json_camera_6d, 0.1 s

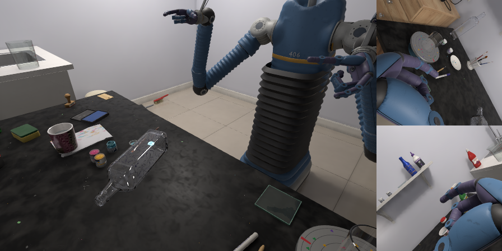R -35 -485 906, -17 54 -83, -98 -14 11, 85, tips 15 -27 139, 15 111 142, 7 34 80, -9 32 71. L 359 -131 540, -98 18 -3, -17 -81 56, 85, tips 15 27 139, 15 -111 142, 6 -34 80, -9 -31 71. Camera 459, -1 -86 -50
{"right": {"position": [-0.035, -0.485, 0.906], "rotation": [0.057, -0.832, -0.552, -0.984, -0.140, 0.110], "gripper": 0.085, "thumb": [0.015, -0.027, 0.139], "index": [0.015, 0.111, 0.142], "middle": [0.007, 0.034, 0.080], "ring": [-0.009, 0.032, 0.071]}, "left": {"position": [0.359, -0.131, 0.540], "rotation": [-0.071, -0.553, -0.830, -0.166, -0.814, 0.556], "gripper": 0.085, "thumb": [0.015, 0.027, 0.139], "index": [0.015, -0.111, 0.142], "middle": [0.006, -0.034, 0.080], "ring": [-0.009, -0.031, 0.071]}}

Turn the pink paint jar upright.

{"right": {"position": [-0.036, -0.471, 0.913], "rotation": [0.057, -0.833, -0.551, -0.984, -0.140, 0.109], "gripper": 0.085, "thumb": [0.015, -0.027, 0.139], "index": [0.015, 0.111, 0.142], "middle": [0.006, 0.034, 0.080], "ring": [-0.009, 0.031, 0.072]}, "left": {"position": [0.359, -0.116, 0.548], "rotation": [-0.070, -0.552, -0.831, -0.165, -0.815, 0.556], "gripper": 0.085, "thumb": [0.015, 0.027, 0.139], "index": [0.015, -0.111, 0.142], "middle": [0.006, -0.034, 0.080], "ring": [-0.009, -0.031, 0.072]}}
